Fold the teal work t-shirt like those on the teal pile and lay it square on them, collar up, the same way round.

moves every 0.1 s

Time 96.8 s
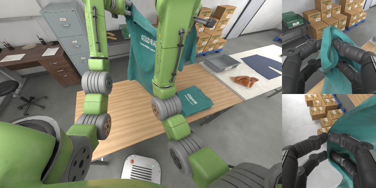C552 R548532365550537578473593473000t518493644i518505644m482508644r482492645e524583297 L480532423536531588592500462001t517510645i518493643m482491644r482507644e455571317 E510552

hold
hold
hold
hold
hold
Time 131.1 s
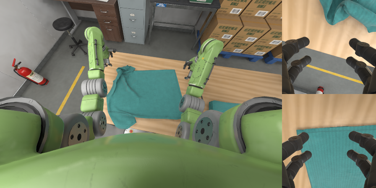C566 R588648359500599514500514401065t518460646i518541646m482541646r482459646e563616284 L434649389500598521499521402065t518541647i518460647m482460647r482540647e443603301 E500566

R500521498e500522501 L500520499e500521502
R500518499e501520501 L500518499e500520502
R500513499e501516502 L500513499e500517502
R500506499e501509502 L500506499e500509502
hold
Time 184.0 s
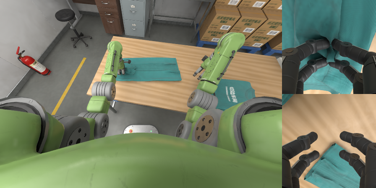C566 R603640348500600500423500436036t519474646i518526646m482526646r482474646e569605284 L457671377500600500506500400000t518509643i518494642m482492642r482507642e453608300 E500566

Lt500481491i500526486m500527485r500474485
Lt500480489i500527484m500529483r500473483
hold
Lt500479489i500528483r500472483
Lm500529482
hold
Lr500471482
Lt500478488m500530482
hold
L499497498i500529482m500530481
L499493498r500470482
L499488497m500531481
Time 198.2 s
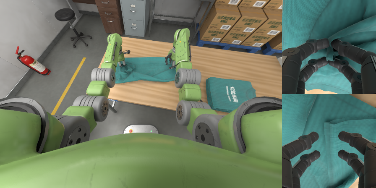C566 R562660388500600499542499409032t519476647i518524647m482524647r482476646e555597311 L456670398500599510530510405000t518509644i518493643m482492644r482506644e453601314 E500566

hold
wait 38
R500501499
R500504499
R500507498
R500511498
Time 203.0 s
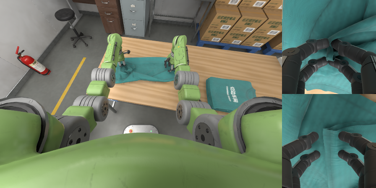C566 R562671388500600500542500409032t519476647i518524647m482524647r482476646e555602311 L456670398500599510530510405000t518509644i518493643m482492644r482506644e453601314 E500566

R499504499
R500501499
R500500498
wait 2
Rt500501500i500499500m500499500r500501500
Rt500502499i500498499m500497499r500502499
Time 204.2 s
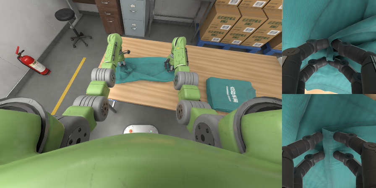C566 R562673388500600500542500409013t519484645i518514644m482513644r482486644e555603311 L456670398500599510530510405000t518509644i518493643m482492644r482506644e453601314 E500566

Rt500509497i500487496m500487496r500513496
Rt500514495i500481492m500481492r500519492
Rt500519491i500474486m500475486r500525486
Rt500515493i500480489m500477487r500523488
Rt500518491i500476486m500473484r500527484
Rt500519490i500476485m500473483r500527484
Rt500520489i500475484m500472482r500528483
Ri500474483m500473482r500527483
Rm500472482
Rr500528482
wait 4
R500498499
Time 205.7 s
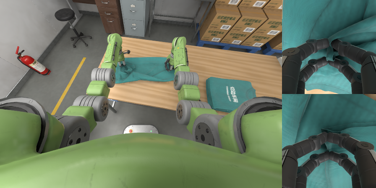C566 R562673388500600500542500409000t519493643i518503642m482504643r482495642e555603311 L456670398500599510530510405000t518509644i518493643m482492644r482506644e453601314 E500566

R500497499
R501495498
R502493498
R503491498
R503489498
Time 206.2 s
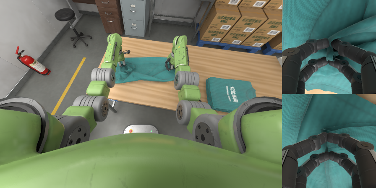C566 R563670388500600500542500409000t519493643i518503642m482504643r482495642e555602310 L456670398500599510530510405000t518509644i518493643m482492644r482506644e453601314 E500566

R502489498t500495503i500507505m500505504r500494504
R502492498t500498503i500504505m500502504r500497504
R501494498i500503504m500501503r500498503
Rt500502501i500499502m500497501r500502501
R500498498t500504500i500497500r500504500
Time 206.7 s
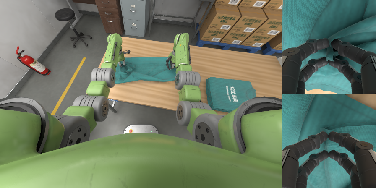C566 R564666387500600500542500409000t519491646i518507647m482507647r482492646e556601310 L456670398500599510530510405000t518509644i518493643m482492644r482506644e453601314 E500566

Rt500504500r500504500
Rt500509496i500487493m500486493r500513494
R500499499t500507497i500488495m500488494r500511495
Rt499503498i500493497m500493497r500505497
Ri500494498r500505498
Rm500494498r500505498
Rt500502499i500496498m500496498r500504498
R499499499t500500499i500499499m500499499r500501499
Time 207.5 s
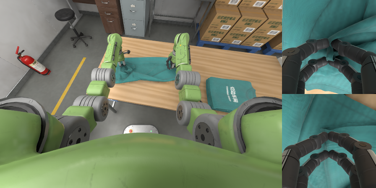C566 R564666387500600500542500409000t518493646i518505647m482505647r482493647e556601310 L456670398500599510530510405000t518509644i518493643m482492644r482506644e453601314 E500566

R498500499t500494500i500508500m500508500r500494500
R497501499t500497500i500504500m500504500r500498500
R496501499t500494500i500508500m500508500r500494500
R496502499t500497500i500503500m500503500r500497500
R496503499t500494500i500508500m500508500r500492500
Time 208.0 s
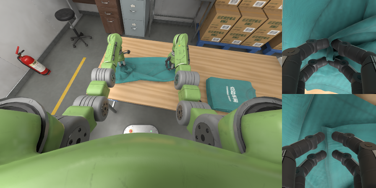C566 R563668388500600500542500409011t518486646i518513646m482513647r482487646e555601310 L456670398500599510530510405000t518509644i518493643m482492644r482506644e453601314 E500566

R496503499t500497500i500503500m500503500r500497500
R496503499t500495500i500507500m500507500r500494500
R497504499t500498500i500502500m500502500r500498500
R498505499t500494500i500507500m500507500r500493500
R499505498t500494500i500507500m500507500r500493500
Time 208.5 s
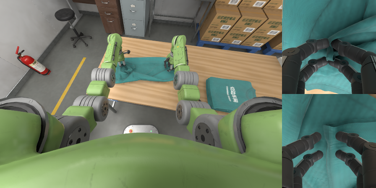C566 R561671388500600500542500409025t518479646i518520646m482520647r482480646e554602311 L456670398500599510530510405000t518509644i518493643m482492644r482506644e453601314 E500566

R499505498
R499505498t500497500
R500504499
R500503499
hold
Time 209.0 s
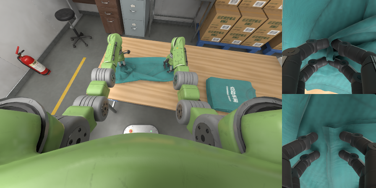C566 R561673388500600500542500409034t518475646i518525646m482525647r482475646e554603311 L456670398500599510530510405000t518509644i518493643m482492644r482506644e453601314 E500566

R500501498
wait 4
Ri500501501
hold
hold
Ri500499500m500499500r500501500
Rt500509498i500487496m500487496r500513496
Rt500502500i500498500m500498500r500502500
Rt500504500i500494499m500494499r500506499
Rt500510497i500486495m500486496r500514496
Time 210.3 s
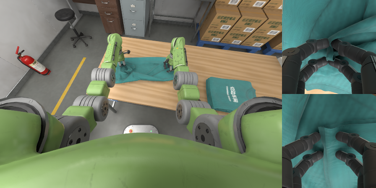C566 R561673388500600500542500409024t518479646i518519645m482519645r482481645e554603311 L456670398500599510530510405000t518509644i518493643m482492644r482506644e453601314 E500566

Rt500519492i500473488m500474488r500527488
Rt500524488i500467482m500467482r500532482
Rt500517492i500477488m500475487r500524487
Rt500518492i500476487m500473485r500526485
Rt500519491i500475485r500527484
Rt500520490i500474484m500472483r500529483
Ri500473484
Rm500471483
Rt500520489
Ri500472483r500530482
Rt500521489
Rm500470482
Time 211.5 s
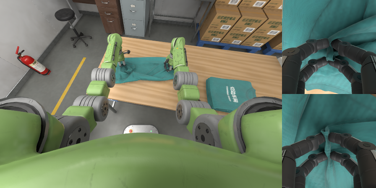C566 R561673388500600500542500409000t518490644i518506643m482508643r482492643e554603311 L456670398500599510530510405000t518509644i518493643m482492644r482506644e453601314 E500566

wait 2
R500498498t500522488i500471482r500531481
R500496498m500469481
R501493498
R502491498
R503488496
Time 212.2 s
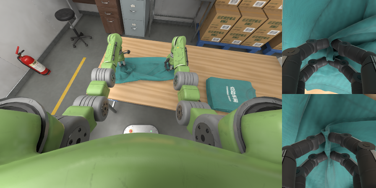C566 R562671387500600500542500409000t518490644i518506643m482508644r482491644e554603310 L456670398500599510530510405000t518509644i518493643m482492644r482506644e453601314 E500566

R504486495500501500500
R506486494500503500500
R507487493500505500500
R507488492500505500500
R508489491499505500500
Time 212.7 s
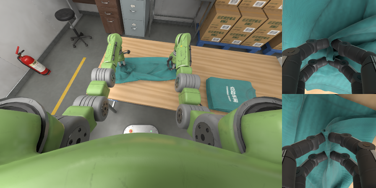C566 R565664384500600501535500406000t518490644i518506643m482508644r482491644e556602307 L456670398500599510530510405000t518509644i518493643m482492644r482506644e453601314 E500566

R509491490499505500500
R509491490500504500500
R509493489500504500500
R509494489500504500500
R508495490500504500500
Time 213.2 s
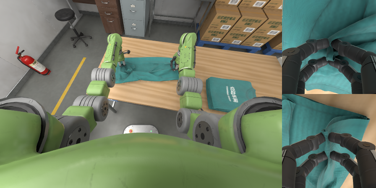C566 R570660379500600501528501404000t518490644i518506643m482508644r482491644e558603303 L456669398500599510530510405000t518509644i518493643m482492644r482506644e453601315 E500566

R506496492
R504498494499501500500
R502499496499501500500
R501499498
hold
hold
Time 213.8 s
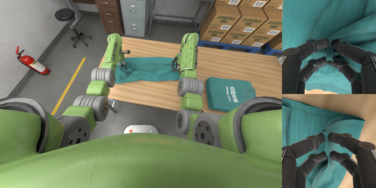C566 R572660378500600500525500403000t518490644i518506643m482508644r482491644e559603302 L456669398500599510530510405000t518509644i518493643m482492644r482506644e453601315 E500566

hold
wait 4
R500498497500501500500
R501497494500502500500
R503496491501503500500
R504495487500505500500
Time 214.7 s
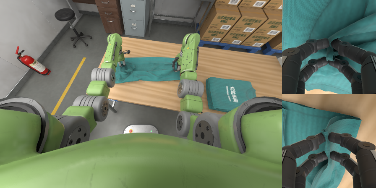C566 R573659375500600500522500402000t518490644i518506643m482508644r482491644e559604299 L456670398500599510530510405000t518509644i518493643m482492644r482506644e453601314 E500566

R505493481500507500500
R505493478500509500500
R505495476500510500500
R503498475499509500500
R501500475499509500500
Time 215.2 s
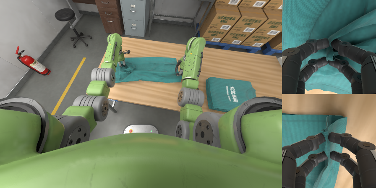C566 R575656363500600501505501400000t518490644i518506643m482508644r482491644e559608290 L456669398500599510530510405000t518509644i518493643m482492644r482506644e453601315 E500566

R500502475499509500500
R499504475499508500500
R499506475499508500500
R499507477500508500500
R499509478500506500500
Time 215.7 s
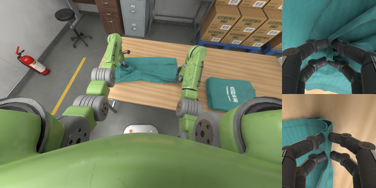C566 R575659350500600501490501401000t518490644i518506643m482508644r482491644e557613278 L456669399500599510530510405000t518509644i518493643m482492644r482506644e453601315 E500566

R498510482499504500500
R498508487499503500500
R499506491
R500504494500501500500
hold
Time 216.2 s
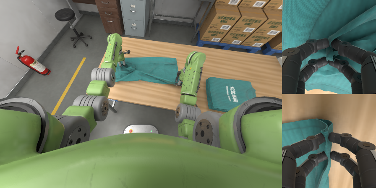C566 R575663345500600500485500401000t518490644i518506643m482508644r482491644e555616272 L456670399500599510530510405000t518509644i518493643m482492644r482506644e453601315 E500566

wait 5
R500500499
hold
hold
R500499499
hold
R500497499
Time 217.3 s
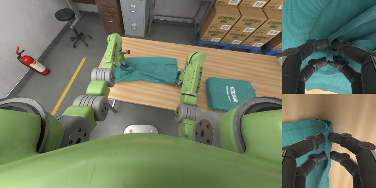C566 R575663345500600500486500401000t518490644i518506643m482508644r482491644e555616272 L456670399500599510530510405000t518509644i518493643m482492644r482506644e453601315 E500566

R499494500
R498491502500499500500
R497488505500498500500
R497486510500497500500
R498487516500496500500
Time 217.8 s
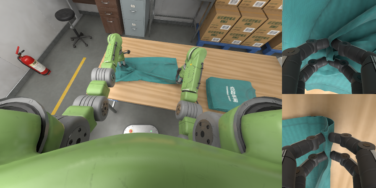C566 R574658349500600500489500401000t518490644i518506643m482508644r482491644e556613275 L456669399500599510530510405000t518509644i518493643m482492644r482506644e453601315 E500566

R500490521500497500500
R501494523500498500500
R502499523501497500500
R503503522501497500500
R503507521501498500500
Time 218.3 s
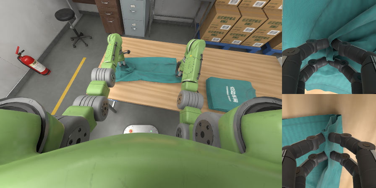C566 R575657362500600499494499400000t518490644i518506643m482508644r482491644e558609287 L456670398500599510530510405000t518509644i518493643m482492644r482506644e453601315 E500566

R502510519501498500500
R502513518501497500500
R503514517
R503516515501499500500
R503518512501499500500
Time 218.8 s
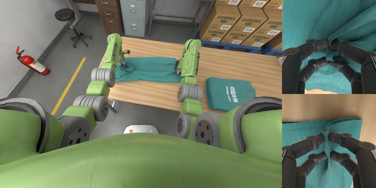C566 R576666371499600499498499400000t518490644i518506643m482508644r482491644e560609296 L456670398500599510530510405000t518509644i518493643m482492644r482506644e453601314 E500566

R502517509501499500500
R501513505
R501509502
R500505501
hold
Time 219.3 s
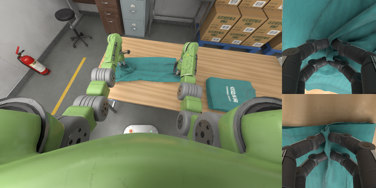C566 R577672374500600500499500400000t518490644i518506643m482508644r482491644e560611299 L456669398500599510530510405000t518509644i518493643m482492644r482506644e453601314 E500566

hold
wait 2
L499499499
L499499500
L498499502
L498500503
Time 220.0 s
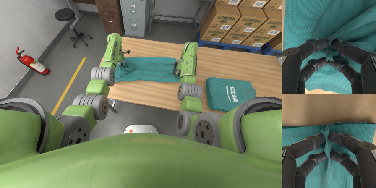C566 R577672374500600500499500400000t518490644i518506643m482508644r482491644e560611299 L456670400500599510530510405000t518509644i518493643m482492644r482506644e452600316 E500566

L497500505
L496499507
L496499508
L497500507
L497499505
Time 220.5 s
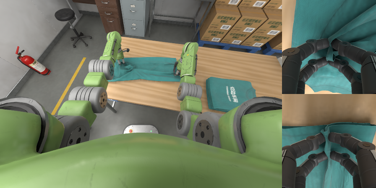C566 R577672374500600500499500400000t518490644i518506643m482508644r482491644e560611298 L454670404500600510530509405000t518509644i518493643m482492644r482506644e452594321 E500566

L497499503
L498499502
hold
hold
hold
hold
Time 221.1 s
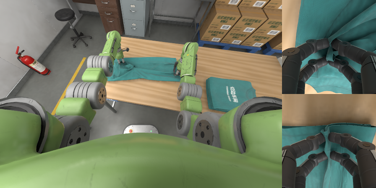C566 R577672374500600500499500400000t518490644i518506643m482508644r482491644e560611298 L453670406500599510530510405000t518509644i518493643m482492644r482506644e451590324 E500566

hold
L500498496
hold
hold
hold
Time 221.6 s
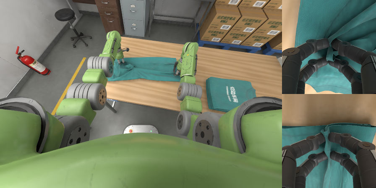C566 R577672374500600500499500400000t518490644i518506643m482508644r482491644e560611299 L453670405500599510530510405000t518509644i518493643m482492644r482506644e452591323 E500566

R500498498 L499496496
R500496498 L499493494
R500494497 L499490490
R499491496500499499500 L499486487
R499488494 L498482482
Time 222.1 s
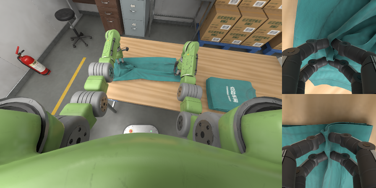C566 R577669373500600500500500400000t518490644i518506643m482508644r482491644e560610298 L453665401500599511530510405000t518509644i518493643m482492644r482506644e451595318 E500566

R498487493500500500500 L498479478
R499488492 L497480475499501500500
R499488492 L497482474498502500500
R498490491 L497484473498502500500
R498492491500499500500 L497486473498503500500
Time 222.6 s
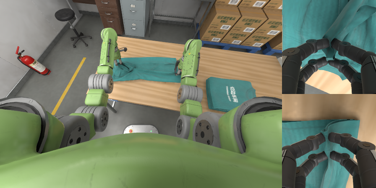C566 R576663369500600500500500400000t518490644i518506643m482508644r482491644e560610295 L452655388500600510527509404000t518509644i518493643m482492644r482506644e451602306 E500566

R499493490 L496488472497503500500
R499493489 L496489471497503500500
R499493490 L496491470498503500500
R499493489499499500500 L496493470498503501500
R499494489 L497496469497504501500
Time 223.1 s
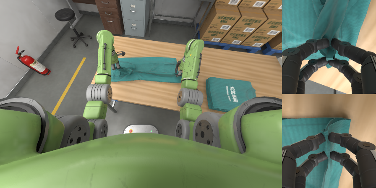C566 R576659364500600500501500400000t518490644i518506643m482508644r482491644e559610290 L450650373500600507521507402000t518509644i518493643m482492644r482506644e450605294 E500566

R499495489 L498498469496505500500
R500495489500499500500 L498500469497505500500e499507481
R500495489 L498501469497504500500
R499496489 L499501469496504500500
R499496488500499500500 L500501469496505500500
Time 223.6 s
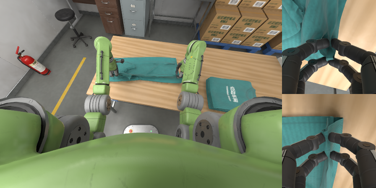C566 R576657359500600500502500400000t518490644i518506643m482508644r482491644e558610286 L449650356500600502512502401000t518509644i518494643m482492644r482506644e450607281 E500566

R500498488 L500503469498504500500
R500499488 L500505470498504500500
R499500489 L500506475
R499501491 L500507481499502500500
R500501495 L500506488
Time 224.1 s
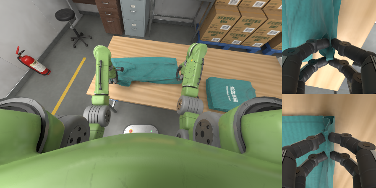C566 R576657354500600500503500400000t518490644i518506643m482508644r482491644e557611281 L450653343500600500507500400000t518509644i518494643m482492644r482506644e450610269 E500566

R500500497 L500504493
hold
hold
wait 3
L500500500
hold
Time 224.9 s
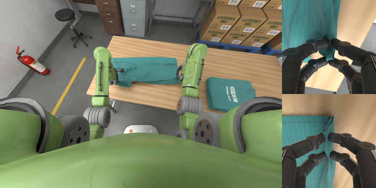C566 R576657353500600500503500400000t518490644i518506643m482508644r482491644e557611280 L450654342500600500507500400000t518509644i518494643m482492644r482506644e450610268 E500566

hold
hold
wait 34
R499499499 L499498501
L499497503
R499498501 L498494507
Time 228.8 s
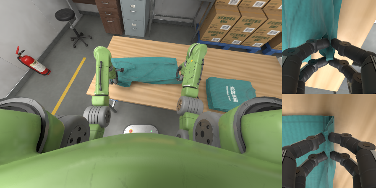C566 R575657353500600500503500400000t518490644i518506643m482508644r482491644e557611280 L450653343500600500507500400000t518509644i518494643m482492644r482506644e450610269 E500566

R498497502500501500500 L498491511
R498496504 L497489517
R498496506500501500500 L497488521
R498498508e500497505 L498491524e499496526
R499499509e501494508 L499496525
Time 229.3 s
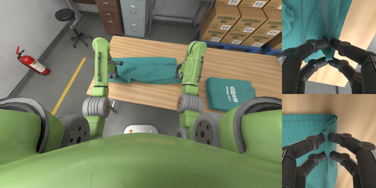C566 R574656357500600500501500400000t518490644i518506643m482508644r482491644e557609283 L448648353500600499507499400000t518509644i518494643m482492644r482506644e449606279 E500566

R500501510500501500500 L500500525
R501503512 L501502524501499500500
R502506513 L502505524
R502506514501501500500 L502507524501499500500
R502507514 L502508524
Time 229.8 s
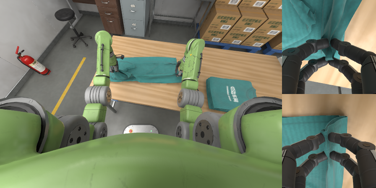C566 R575658364500600500500500400000t518490644i518506643m482508644r482491644e558608289 L449650367500600499508499400000t518509644i518494643m482492644r482506644e449604292 E500566

R502508513 L502509524501499500500
R502509512 L503511522502498500500
R502509510 L503512521
R501510508 L503515519502499500500
R501511508 L503517518
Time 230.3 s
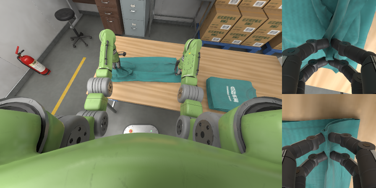C566 R576664370500600500500500400000t518490644i518506643m482508644r482491644e560609295 L450656380500600500511500401000t518509644i518494643m482492644r482506644e450603303 E500566

R501512507 L502519517502498500500
R501511506 L502519516503498499500
R501510504 L502517512
R501507503 L501513508502499500500
R500505501 L501509504
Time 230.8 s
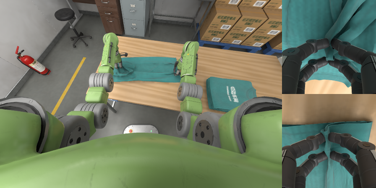C566 R577670374500600500500500400000t518490644i518506643m482508644r482491644e560610298 L452666388500600502513502401000t518509644i518493643m482492644r482506644e450603309 E500566

R500502500 L501505501
L500502500
R500499499
hold
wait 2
L501499499500501500500
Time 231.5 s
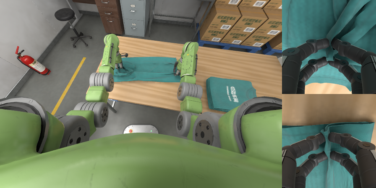C566 R577671374500600500500500400000t518490644i518506643m482508644r482491644e560610298 L452668389500600503513503401000t518509644i518494643m482492644r482506644e451603310 E500566

L502499499
L504499500501503500500
L506498501501504500500
L509498503501506500500
L511498504501507500500
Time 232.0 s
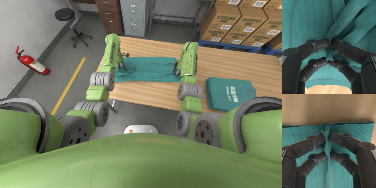C566 R577671374500600500500500400000t518490644i518506643m482508644r482491644e560610298 L455667391500600504507504400000t518509644i518494643m482492644r482506644e452603310 E500566

L511499504501507501500
L510499505501508501500
L509499506501508500500
L508499506501507500500
L508500506501507500500
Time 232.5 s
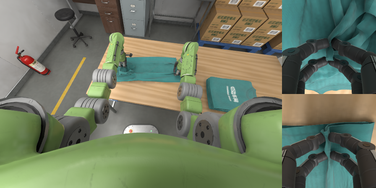C566 R577671374500600500500500400000t518490644i518506643m482508644r482491644e560610298 L460667394500600506492506400000t518509644i518494643m482492644r482506644e455601313 E500566

L507501506501508500500
L507502506501508500500
L507502506501507501500
L505502505501506501500
L503502504501505500500
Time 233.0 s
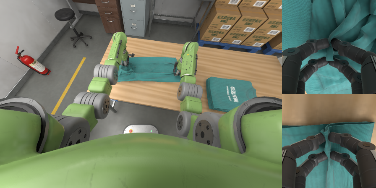C566 R577671374500600500500500400000t518490644i518506643m482508644r482491644e560610298 L464669398500600507479506403000t518509644i518494643m482492644r482506644e457597317 E500566

L502501502500504500500
L501500500500502500500
L500499499
hold
hold
hold
